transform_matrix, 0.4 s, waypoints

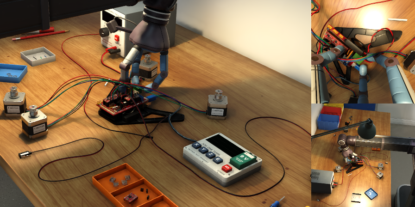R 29 741 41, 0 -26 -97, -23 94 -25, 46, tips 0 -54 146, 14 9 147, -19 11 147. Camera 882 102 589, -68 55 -49, 61 79 4
matrix: -0.972 -0.234 -0.001 0.029 -0.225 0.939 -0.261 0.741 0.062 -0.253 -0.965 0.041; gripper: 0.046; thumb: 0.000 -0.054 0.146; index: 0.014 0.009 0.147; middle: -0.019 0.011 0.147

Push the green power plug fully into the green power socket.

matrix: -0.972 -0.234 -0.001 0.029 -0.226 0.939 -0.261 0.741 0.062 -0.253 -0.965 0.046; thumb: 0.000 -0.053 0.146; index: 0.014 0.009 0.146
